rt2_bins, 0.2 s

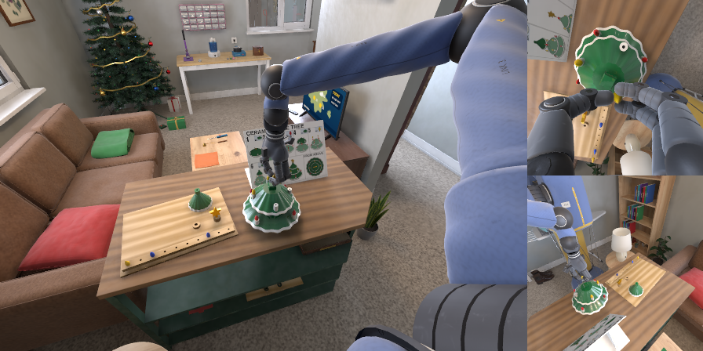R 700 -311 234, -1 1 -100, -98 -19 0, 0, tips 0 -13 158, 15 8 159, -15 10 160. Camera 135 -39 785, 70 -29 -65, -38 -92 0

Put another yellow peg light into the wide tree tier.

0 128 97 124 128 128 131 255 128 128 128 128 128 128 128 128 128
